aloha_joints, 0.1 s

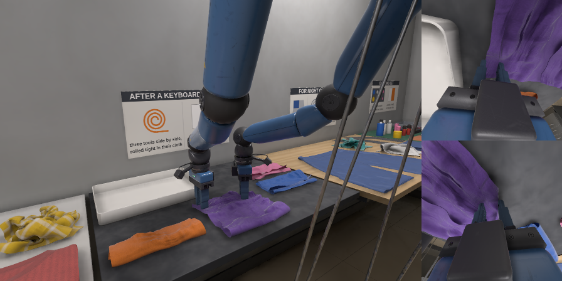R joints -17 18 56 0 -74 -41, 499 -89 14, -1 0 -100, 85 -53 -1, 30. L joints -17 24 46 0 -70 -74, 527 80 14, 0 0 -100, -100 1 0, 26. Torso joints 831. Base. Camera -125 424 388, 84 -50 -20, -52 -85 -4
[-0.292, 0.421, 0.804, 0.004, -1.229, -1.287, 0.27, -0.292, 0.308, 0.982, 0.002, -1.298, -0.718, 0.32, 0.831, 0.000, 0.000, 0.000]

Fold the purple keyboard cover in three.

[-0.292, 0.425, 0.791, 0.007, -1.229, -1.287, 0.23, -0.295, 0.307, 0.977, 0.003, -1.295, -0.715, 0.26, 0.831, 0.000, 0.000, 0.000]
